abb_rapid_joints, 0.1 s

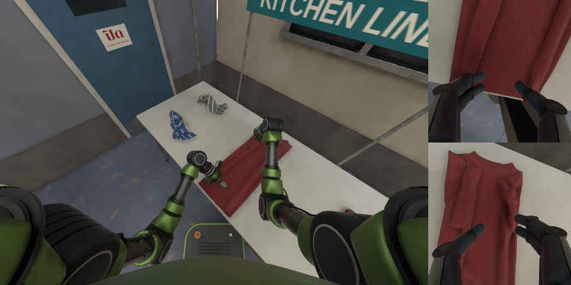R joints 6 15 101 10 -91 112, 601 -315 923, 10 -46 -88, -55 -76 34, 51, tips 0 -35 146, 12 33 147, -12 34 146. L joints -24 -3 111 51 -105 96, 365 -18 862, -3 -16 -99, -53 -83 15, 51, tips 0 34 145, 12 -33 147, -12 -33 147. Torso joints 637. Base. Head 0 55. Camera 106 -1 1632, 57 0 -82, 0 -100 0
T_ROB_R: MoveAbsJ [5.6,15.4,100.7,10.4,-91.2,112.4], vmax, fine, tool0;
T_ROB_R: g_MoveTo 50.9;
T_ROB_R: Set_thumb [0.0,-34.5,145.7];
T_ROB_R: Set_index [11.5,33.3,146.5];
T_ROB_R: Set_middle [-11.5,33.5,146.4];
T_ROB_L: MoveAbsJ [-23.6,-2.7,110.5,51.1,-105.3,95.7], vmax, fine, tool0;
T_ROB_L: g_MoveTo 50.5;
T_ROB_L: Set_thumb [0.0,34.5,145.5];
T_ROB_L: Set_index [11.5,-33.3,146.9];
T_ROB_L: Set_middle [-11.5,-32.9,146.8];
Set_torso [637.5];
Set_base [0.0,0.0,0.0];
Set_head [0.0,55.0];

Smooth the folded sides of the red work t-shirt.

T_ROB_R: MoveAbsJ [5.7,15.4,100.7,10.5,-91.2,112.3], vmax, fine, tool0;
T_ROB_R: g_MoveTo 50.8;
T_ROB_R: Set_thumb [0.0,-34.1,146.1];
T_ROB_R: Set_index [11.5,33.4,146.4];
T_ROB_R: Set_middle [-11.5,33.2,146.4];
T_ROB_L: MoveAbsJ [-29.7,-1.3,106.5,43.8,-105.3,92.1], vmax, fine, tool0;
T_ROB_L: g_MoveTo 50.6;
T_ROB_L: Set_thumb [0.0,34.5,145.4];
T_ROB_L: Set_index [11.5,-34.0,146.9];
T_ROB_L: Set_middle [-11.5,-32.8,146.9];
Set_head [0.0,54.8];
